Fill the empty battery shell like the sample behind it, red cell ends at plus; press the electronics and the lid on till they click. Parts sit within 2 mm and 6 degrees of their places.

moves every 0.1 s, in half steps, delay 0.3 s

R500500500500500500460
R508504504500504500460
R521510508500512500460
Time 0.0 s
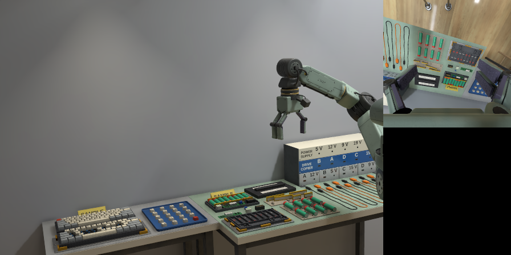C510 R585588647500600500419500442120e660570673

R533524512500528500460
R541540516500546500460
R543556518500562500500
R545568517500576500500e585500483
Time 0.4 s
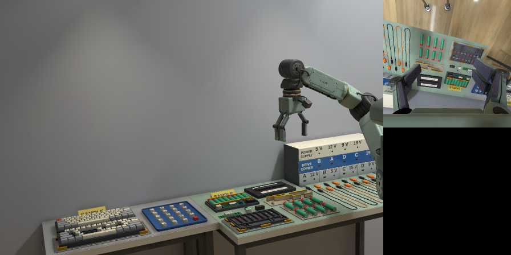C510 R589591649500600500413500451100e665571673

R545574515500582500500e573516493
R540574514498580501500e561526500
R536580516498580501500e552538506
R536584514500582500500e552534500
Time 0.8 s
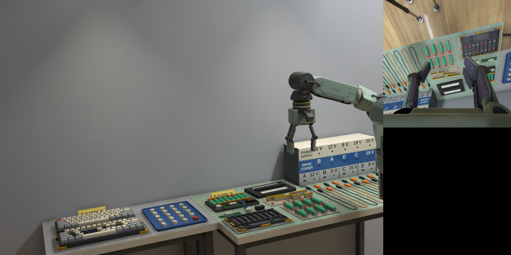C510 R598603652500600501400500494069e678572672

R533582512500580500500e549530495
R533584512500578500500e546536498
R531588511500572500500e542530495
R529594512500568500500e538538501
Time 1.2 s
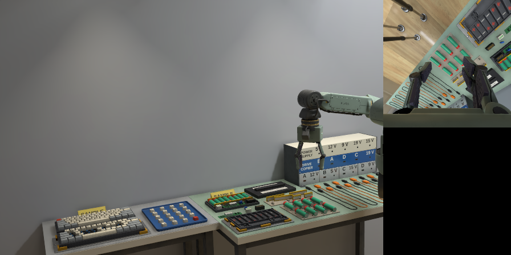C510 R606622655500600500419500558069e693580672

R524590509500554500500e530548507
R519584507500538500500e523542505
R512564505500522500500
R505542503
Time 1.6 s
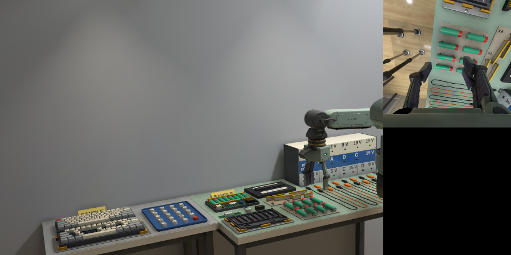C510 R613642657500600500456500590069e701589672

R503526501
R500516500
hold
hold
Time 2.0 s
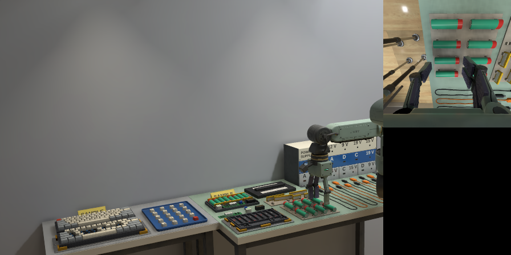C510 R614653658500600500465500594069e703593673

R500500500
hold
hold
hold
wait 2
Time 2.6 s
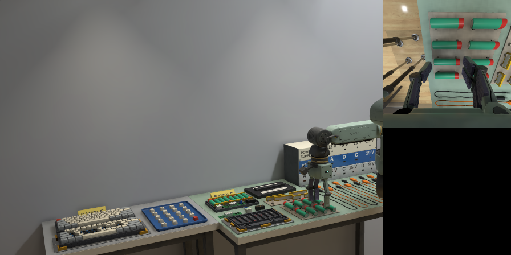C510 R614654658500600500464500593069e703594673

R500506500
R499512498
R499516498
R500518500
R500516500
R500510500
R500506500
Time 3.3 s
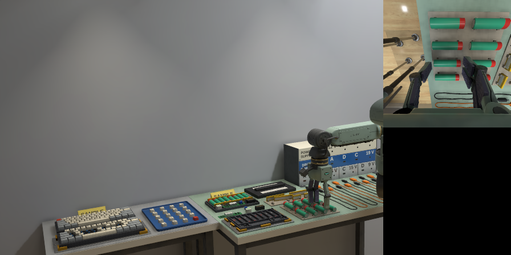C510 R614657658500600500464500593068e703595673

R500504500500500500491
hold
hold
hold
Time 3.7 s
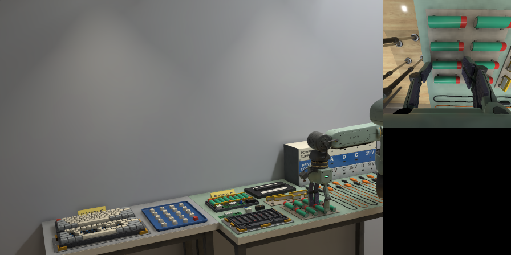C510 R614659658500600500464500593069e703595674

hold
hold
R500498500
R500486500
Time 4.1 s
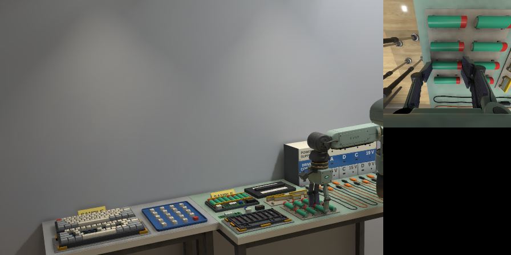C510 R614659658500600500464500593064e703596674

R500474500500498500500
R491470499500480500500
R480472498500458500500
R466476498500428500500
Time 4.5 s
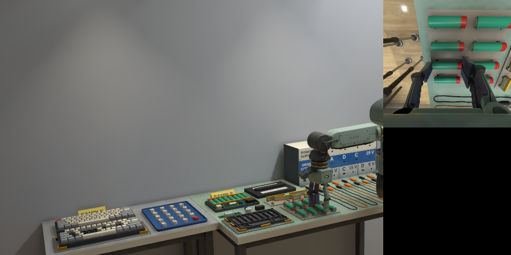C510 R614657658500600500464500593064e703594673

R456480495500404500500
R448486494500390500500
R446490494500388500500
R446492496500386500500
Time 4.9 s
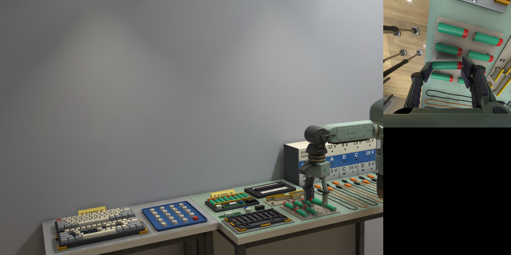C510 R609651658500600500430500572064e695598678

R446494494500384500500e439504519
R446496494501384502500e443494512
R445496492501382502500e442488508
R443500493501384502500e444494507
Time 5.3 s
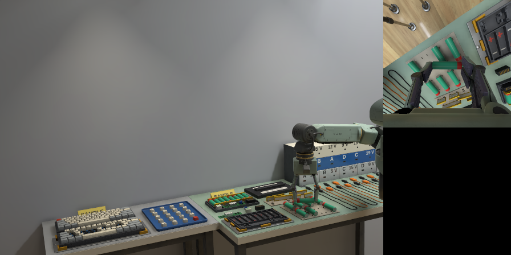C510 R599649656500600500400500506064e683603684

R444500495500384500500e438508509
R442500495500382500500e434524510
R441502494501384502500
R446506494501396502500
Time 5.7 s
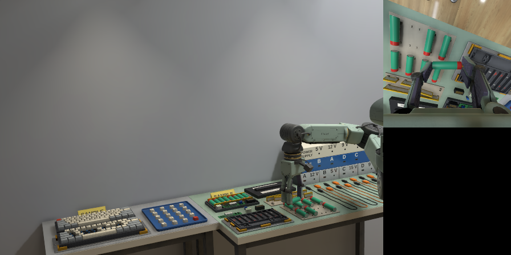C510 R587649655500600500430500429064e671601686

R450506495501412502500
R461508496501440502500
R473510496500466500500
R487512498502484499500
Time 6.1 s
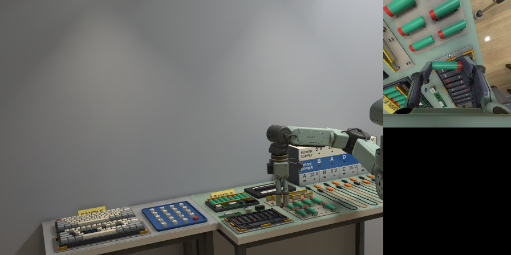C510 R573649654500600499513499401064e653608688

R496510499
R500506500501500502500
hold
hold
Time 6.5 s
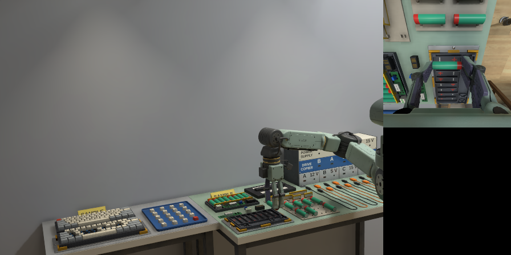C510 R568652653501600500535500406064e649610687

hold
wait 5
R503508501
R503516501
R500520500
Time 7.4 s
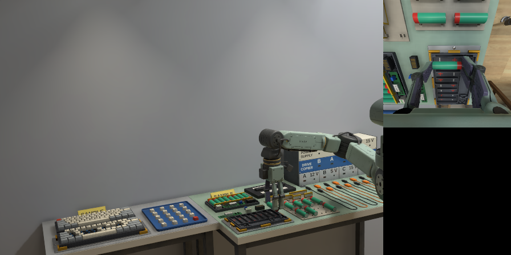C510 R568652653500600500535500406064e650610688

R500518500
R502514499
R500512500
R500508500
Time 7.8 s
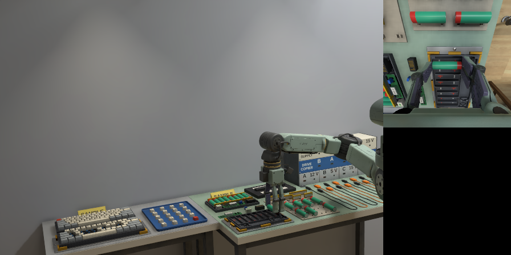C510 R569655653500600500535500406064e650612688

hold
hold
hold
R500500500500500500510
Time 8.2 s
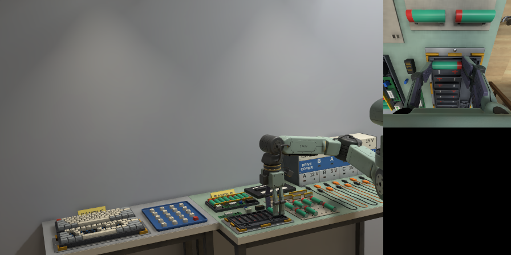C510 R569658653500600500535500406064e651613688

R500500500500500500505
hold
hold
R500490500
R500474500
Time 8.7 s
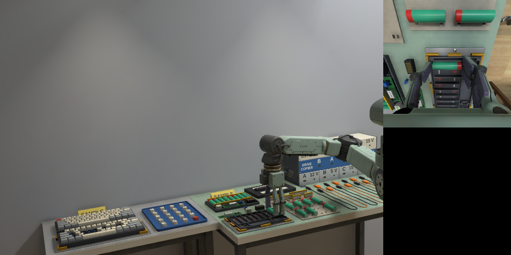C510 R569658653500600500535500406069e651613688

R511466501
R533470498
R559478494
R583488490
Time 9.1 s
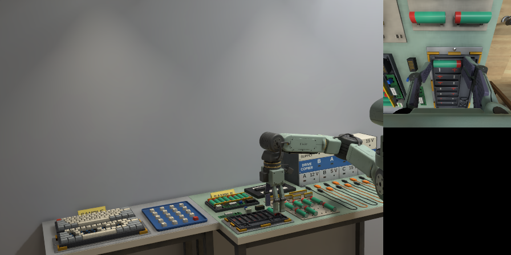C510 R570653653500600500535500406069e651611688

R587498491
R584506492
R561512493
R537514497
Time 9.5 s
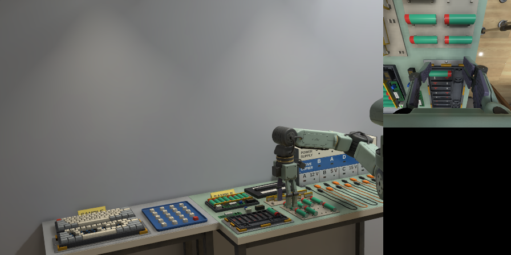C510 R583650652499600501535501406069e661610688

R518514498
R508514498
R502508499
hold
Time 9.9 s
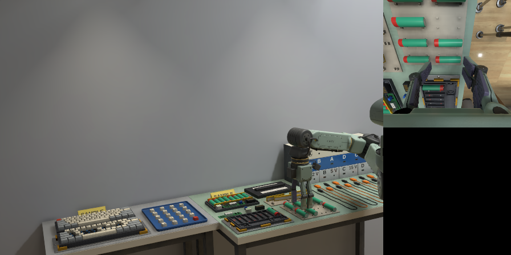C510 R594652651499600500535501406069e673613687

hold
hold
R498508501
R498514501
R500518500
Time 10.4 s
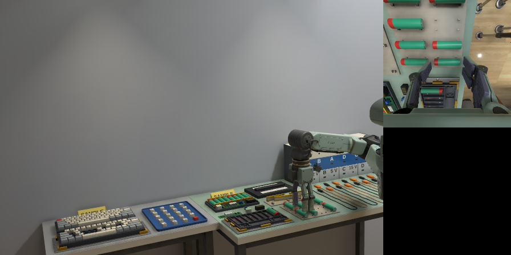C510 R595654651500600500535500406069e674614687

R500516500
R500514500
R500510500
R500508500
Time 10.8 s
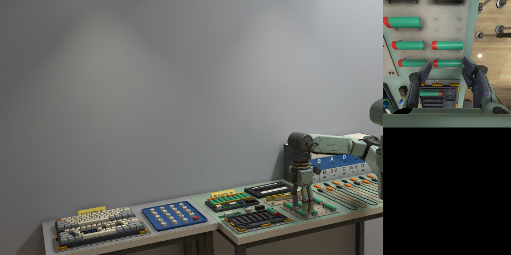C510 R594657651500600500535500406069e674616688

R500504500500500500491
hold
hold
hold
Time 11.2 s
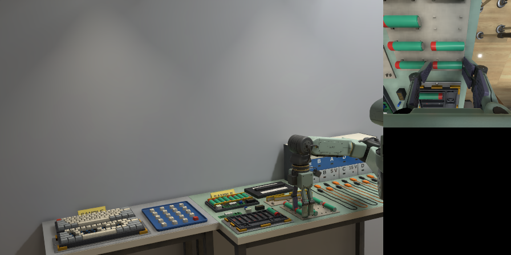C510 R594659651500600500535500406069e675617688

hold
hold
R500498500
R500488500
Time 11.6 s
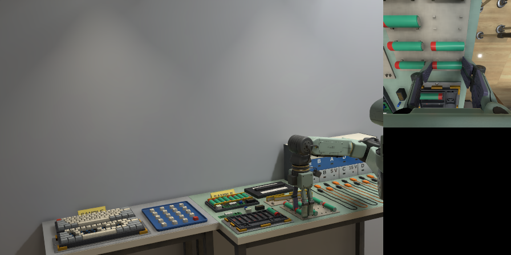C510 R594659651500600500535500406064e675617688

R500474500500502500500
R494470500500518500500
R485472500500542500500
R477476501499572498500
R471482501500590500500
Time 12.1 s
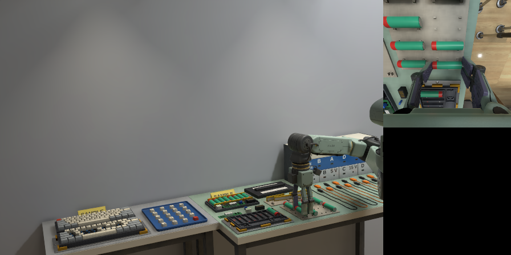C510 R594655651500600500533500406064e674614688

R473488500500582500500
R479492500498568501500
R481494500501560502500
R482496502501558502500
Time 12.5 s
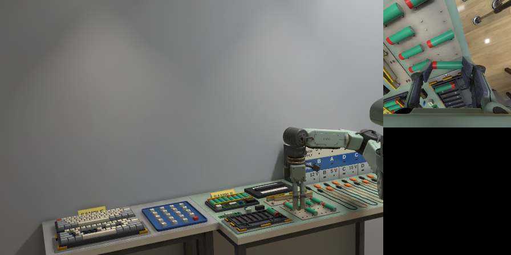C510 R590651651500600500488500401064e670607687

R482496502500558500500
R482496502500558500500
R481496500500558500500
R481498500500558500500
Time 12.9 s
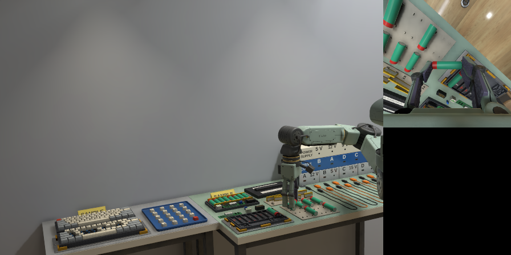C510 R585650651500600500439500421064e667600686

R481498500501558502500e489468491
R482498502501558502500
R481498500500560500500
R481498500500558500500
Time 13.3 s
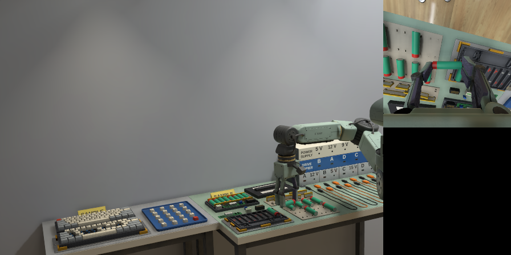C510 R581649651500600500414500449064e665596685

R481498500500558500500e480508502
R482498502500558500500e480514504
R480500502500558500500
R479500500500562500500e482490497
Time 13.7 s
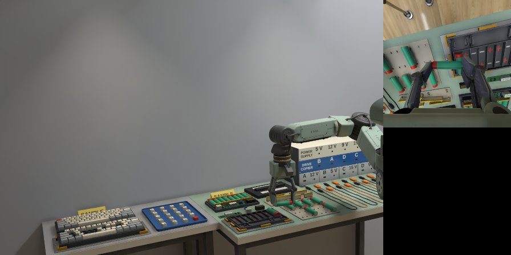C510 R577649651500600500400500496064e660591684

R472500498501582502500e473506502
R465504501501602502500e470496497
R463506501500600500500e466504498
R467506502500586500500e466510500
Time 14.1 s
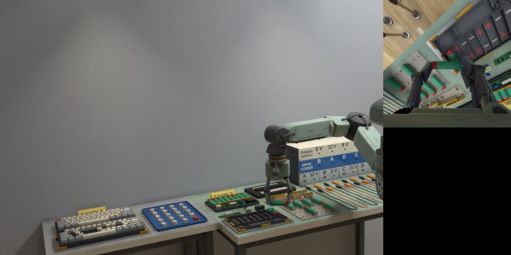C510 R573649651501600500406501534064e657590683

R473510500500560500500e475508500
R481510500501536502500
R492510501
R498508501500504500500
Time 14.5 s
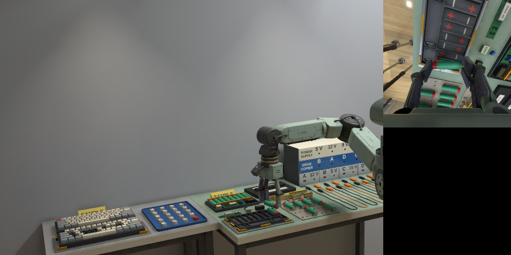C510 R565650652501600500455501589064e649592683

R500506500
hold
hold
hold
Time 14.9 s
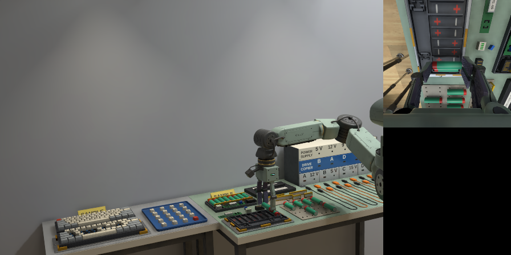C510 R563652652500600500464500593064e648592683

hold
hold
R500500500
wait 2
R500506500
R500514500
R500518500
R500518500
R499516498
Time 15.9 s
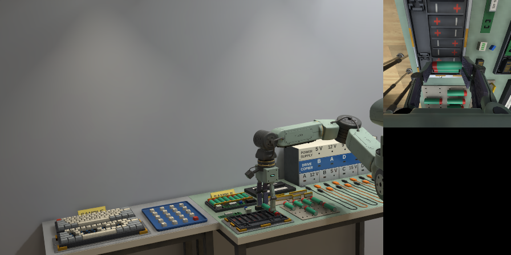C510 R563653652500600500464500593064e648592683

R499512498500502500500
R501508497
R502504499
R500502500
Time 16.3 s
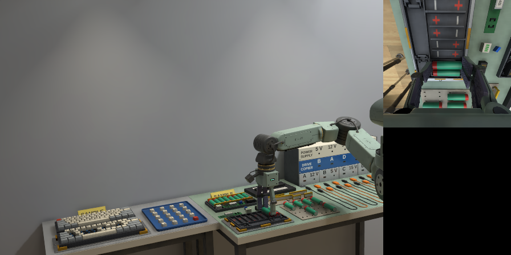C510 R563657651500600500465500594064e647594684

hold
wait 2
R500500500500500500510
R500500500500500500505
hold
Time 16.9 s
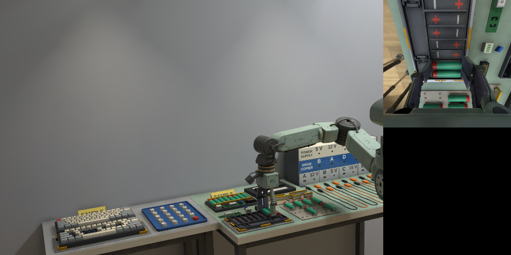C510 R563658651500600500465500594064e647594684

hold
R500492500
R500476500
R513466506
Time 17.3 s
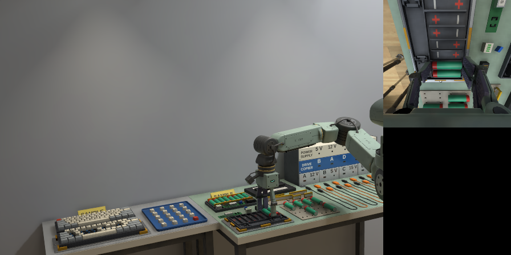C510 R563658651500600500465500594069e648594684

R536470520
R563478539
R588486554
R607492565
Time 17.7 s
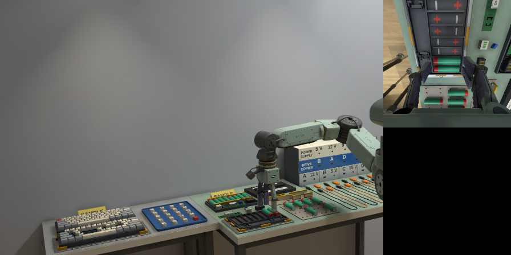C510 R565653652500600500465500594069e649593683

R614498567
R612504567
R599508561
R578510547
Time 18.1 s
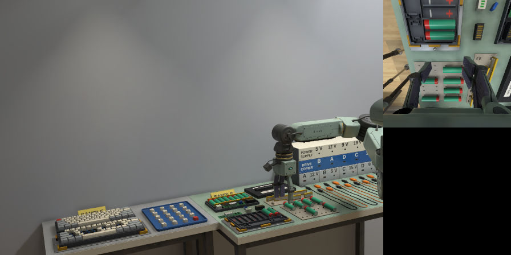C510 R588650666500600500465500594069e677594683

R554512531
R531514517
R513514508
R503510503
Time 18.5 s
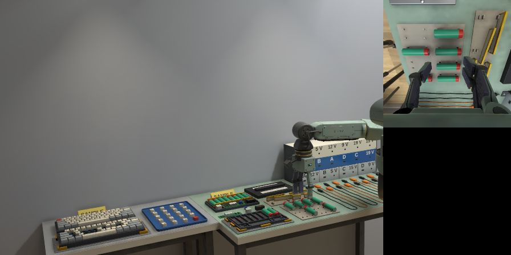C510 R605652676500600500465500594069e696598678

hold
hold
hold
R500506500
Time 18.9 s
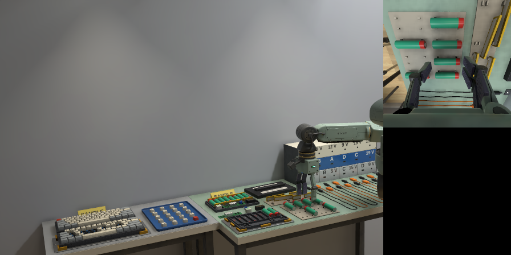C510 R607654677500600500465500594069e697599678

R500514500500498500500
R500518500
R500516500
R500514500
R500512500
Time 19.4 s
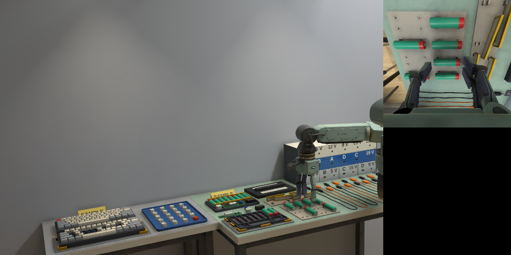C510 R607655677500600500464500593069e697600678

hold
R500504500500500500491
hold
hold
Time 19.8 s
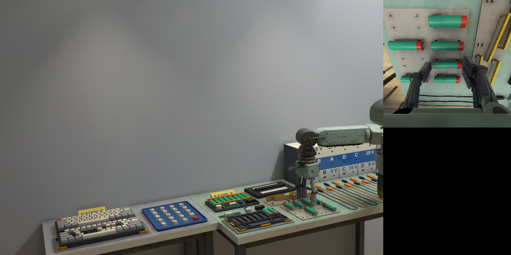C510 R607659677500600500464500593069e697601678

hold
hold
R500500500500500500495
R500498500
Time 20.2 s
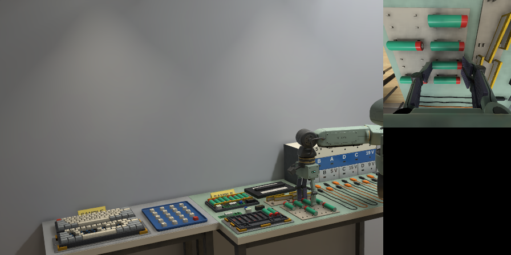C510 R607659677500600500464500593065e697601678

R500486500
R496472499
R484466490
R466468479
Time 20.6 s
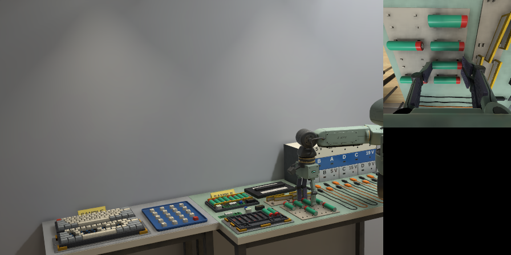C510 R607658677500600500464500593064e697601678

R436472464
R411478453
R397484440
R395490439
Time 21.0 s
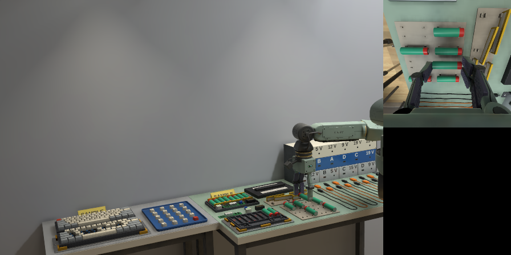C510 R602652674500600500464500593064e693598679

R390496436
R395500441
R405504446
R423508455
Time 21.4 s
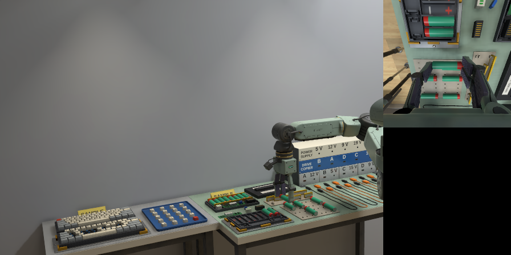C510 R580649662501600500464500593064e670592683

R446510469
R469512483
R487512494
R496510499501502502500
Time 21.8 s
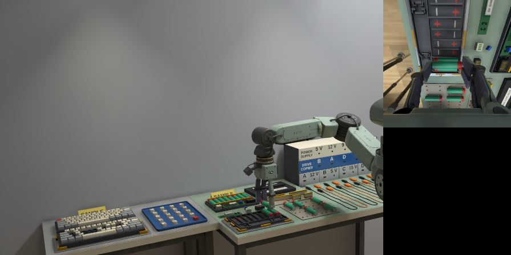C510 R561650651501600500464501593064e647590682

hold
hold
hold
R500508500500498500500
